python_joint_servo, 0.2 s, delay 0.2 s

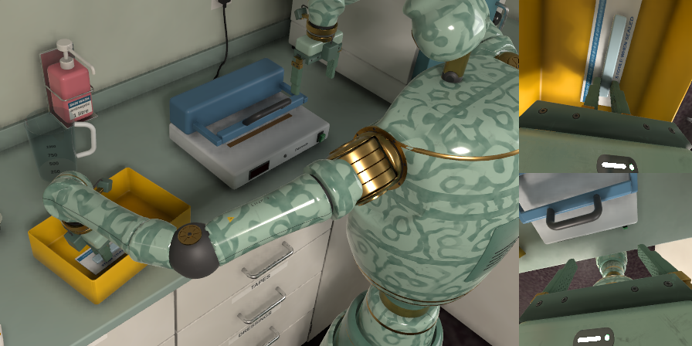R joints 124 17 -102 103 -94 98 -129, 404 -29 239, 0 0 -100, 0 -100 0, 110. L joints 44 72 -40 68 -119 102 56, 431 552 24, 4 -27 -96, -99 -16 1, 19. Torso joints 358. Camera -405 986 1054, 52 -55 -65, -68 -73 8
right.servo_j([2.166, 0.302, -1.781, 1.790, -1.646, 1.714, -2.260])
right.gripper.move(0.110)
left.servo_j([0.762, 1.252, -0.694, 1.190, -2.078, 1.787, 0.982])
left.gripper.move(0.019)
torso.move(0.358)

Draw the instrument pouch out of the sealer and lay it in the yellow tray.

left.servo_j([0.763, 1.256, -0.694, 1.197, -2.077, 1.789, 0.986])
left.gripper.move(0.031)
